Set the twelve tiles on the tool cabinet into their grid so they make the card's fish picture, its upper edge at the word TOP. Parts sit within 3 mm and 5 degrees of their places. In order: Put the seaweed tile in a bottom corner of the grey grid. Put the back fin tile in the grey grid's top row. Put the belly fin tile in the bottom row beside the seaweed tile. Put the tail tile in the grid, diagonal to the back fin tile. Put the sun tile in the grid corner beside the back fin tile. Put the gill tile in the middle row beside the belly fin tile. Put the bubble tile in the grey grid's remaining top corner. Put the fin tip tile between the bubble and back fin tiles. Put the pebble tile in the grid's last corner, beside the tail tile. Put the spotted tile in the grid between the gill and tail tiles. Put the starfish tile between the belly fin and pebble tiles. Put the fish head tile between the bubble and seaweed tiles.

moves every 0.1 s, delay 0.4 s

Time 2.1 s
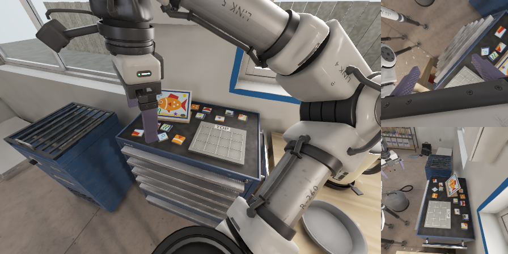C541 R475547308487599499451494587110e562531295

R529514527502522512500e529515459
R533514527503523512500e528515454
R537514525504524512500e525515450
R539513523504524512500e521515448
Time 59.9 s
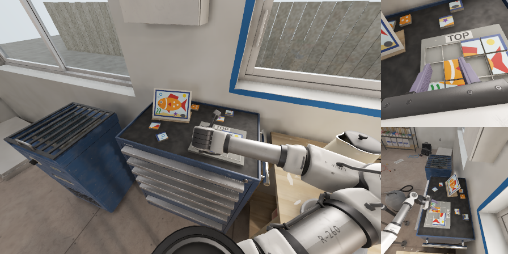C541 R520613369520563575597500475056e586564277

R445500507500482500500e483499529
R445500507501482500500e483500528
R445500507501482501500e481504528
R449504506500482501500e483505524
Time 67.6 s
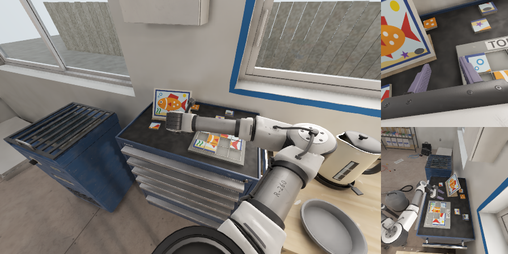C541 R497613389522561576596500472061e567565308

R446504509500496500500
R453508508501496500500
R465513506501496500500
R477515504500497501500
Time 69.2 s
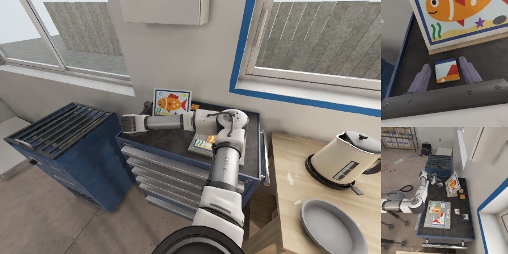C541 R451622397512560579599500485061e532572332

R500501500500500500460
hold
R500501500500500500460
R500500500500500500490
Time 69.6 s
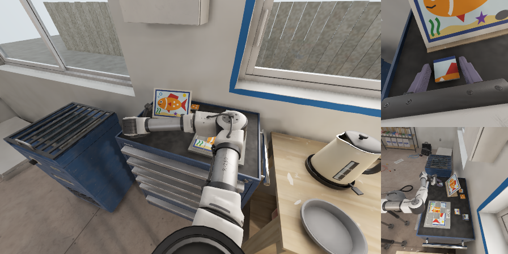C541 R451624397512560579599500485061e532574332

R500500500500500500490
R500500500500500500490
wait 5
R500491500e498492500
R502481499
R513473497500501500500
R527473494500502500500
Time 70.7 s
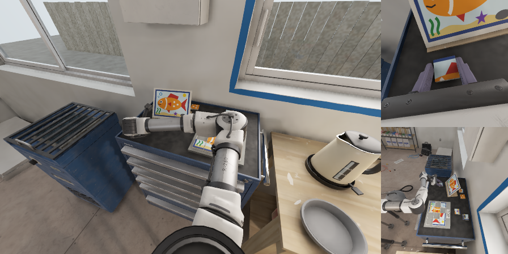C541 R451624397512560579599500485049e532574332

R543480492500503500500
R553491489500503500500
R559498488500504499500e547493472
R560499488500504499500e547493468
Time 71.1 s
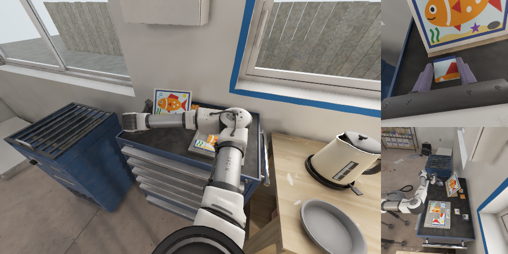C541 R454617396513560579599500484049e534570331

R559500488500504500500e543495466
R559500488500504500500
R559500488500504500500
R559500488500504500500
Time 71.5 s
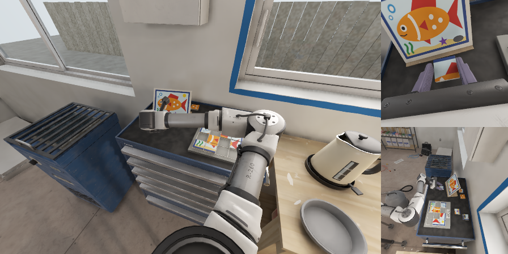C541 R476612392516560578598500480049e551566322

R559500488500503500500e534497454
R559500488500504500500e530495453
R554502489500504499500
R547505490500504500500
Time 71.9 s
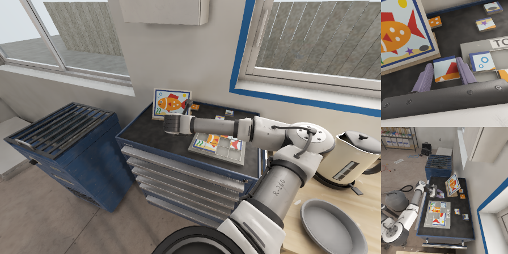C541 R500612387520560577597500474049e569565307

R535510493500503500500
R524514495500502500500
R511511498
R504505499500501500500
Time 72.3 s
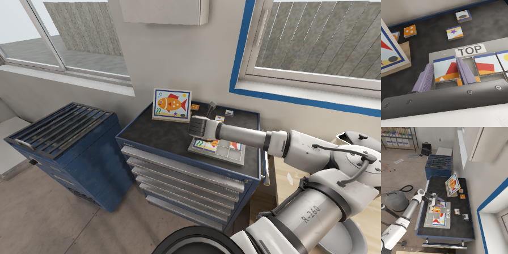C541 R523613382524560576595500470049e581564288

hold
hold
R500502500
R500505500500500499500
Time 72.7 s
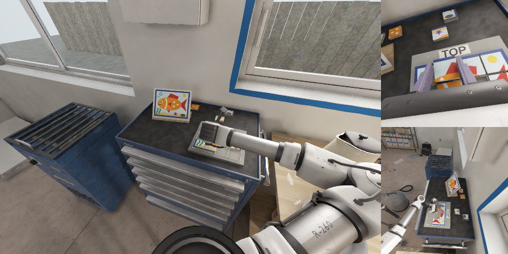C541 R532617380526560576594500467049e586567279

R500506501
R500505500
R500504500
R500503500
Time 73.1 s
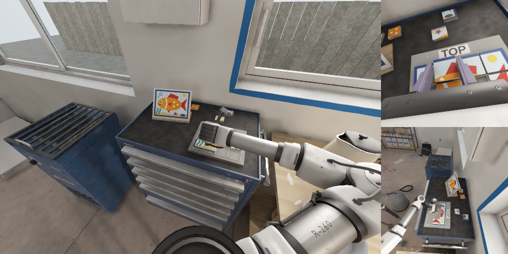C541 R532618380527560575594500467049e586567280

hold
hold
hold
R500500500500500500510
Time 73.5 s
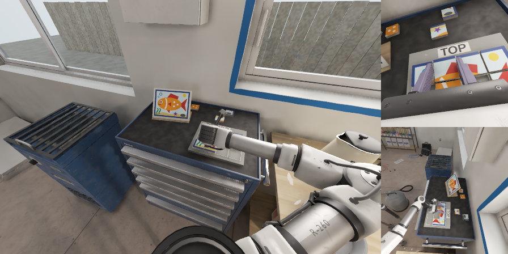C541 R532620380527560575594499467049e586569280

R500500500500500500507
hold
hold
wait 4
R498491500500500501505
